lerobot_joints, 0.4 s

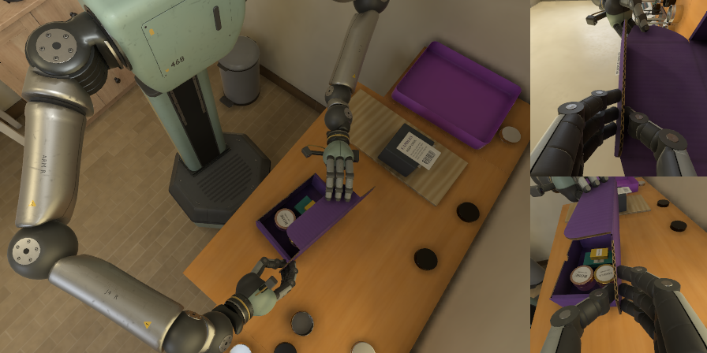R joints 73 46 -83 73 -55 42 123, 613 -143 168, -2 84 -54, 100 2 0, 0, tips 0 -9 144, 23 6 147, 0 6 146, -23 7 146. L joints 46 57 -92 113 34 2 50, 570 69 211, 69 -72 7, 10 0 -100, 0, tips 0 10 144, 23 -5 146, 0 -6 145, -23 -6 146. Torso joints 783. Base. Camera 634 -226 957, -27 24 -93, 65 76 0
{"right_j1.pos": 73.5, "right_j2.pos": 45.7, "right_j3.pos": -82.6, "right_j4.pos": 72.5, "right_j5.pos": -54.6, "right_j6.pos": 42.0, "right_j7.pos": 122.6, "right_grip.pos": 0, "right_thumb_x.pos": 0.0, "right_thumb_y.pos": -8.9, "right_thumb_z.pos": 144.1, "right_index_x.pos": 23.0, "right_index_y.pos": 5.5, "right_index_z.pos": 146.7, "right_middle_x.pos": 0.0, "right_middle_y.pos": 6.2, "right_middle_z.pos": 145.6, "right_ring_x.pos": -23.0, "right_ring_y.pos": 6.6, "right_ring_z.pos": 145.7, "left_j1.pos": 46.3, "left_j2.pos": 56.5, "left_j3.pos": -92.4, "left_j4.pos": 112.6, "left_j5.pos": 33.8, "left_j6.pos": 2.2, "left_j7.pos": 50.0, "left_grip.pos": 0, "left_thumb_x.pos": 0.0, "left_thumb_y.pos": 9.6, "left_thumb_z.pos": 144.4, "left_index_x.pos": 23.0, "left_index_y.pos": -4.5, "left_index_z.pos": 146.5, "left_middle_x.pos": 0.0, "left_middle_y.pos": -5.7, "left_middle_z.pos": 145.4, "left_ring_x.pos": -23.0, "left_ring_y.pos": -6.4, "left_ring_z.pos": 145.7, "t1.pos": 783.2, "forward.pos": 0.0, "left.pos": 0.0, "turn_left.pos": 0.0}

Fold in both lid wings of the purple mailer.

{"right_j1.pos": 73.6, "right_j2.pos": 45.6, "right_j3.pos": -82.7, "right_j4.pos": 72.6, "right_j5.pos": -54.7, "right_j6.pos": 41.9, "right_j7.pos": 122.6, "right_grip.pos": 0, "right_thumb_x.pos": 0.0, "right_thumb_y.pos": 10.9, "right_thumb_z.pos": 132.9, "right_index_x.pos": 23.0, "right_index_y.pos": -7.4, "right_index_z.pos": 140.7, "right_middle_x.pos": 0.0, "right_middle_y.pos": -2.8, "right_middle_z.pos": 141.6, "right_ring_x.pos": -23.0, "right_ring_y.pos": -4.7, "right_ring_z.pos": 140.4, "left_j1.pos": 54.0, "left_j2.pos": 60.8, "left_j3.pos": -91.9, "left_j4.pos": 119.3, "left_j5.pos": 19.8, "left_j6.pos": -7.9, "left_j7.pos": 66.8, "left_grip.pos": 0, "left_thumb_x.pos": 0.0, "left_thumb_y.pos": -9.4, "left_thumb_z.pos": 133.4, "left_index_x.pos": 23.0, "left_index_y.pos": 11.8, "left_index_z.pos": 137.8, "left_middle_x.pos": 0.0, "left_middle_y.pos": 2.9, "left_middle_z.pos": 140.9, "left_ring_x.pos": -23.0, "left_ring_y.pos": 2.8, "left_ring_z.pos": 141.7, "t1.pos": 782.8, "forward.pos": 0.3, "left.pos": -0.2, "turn_left.pos": 0.0}
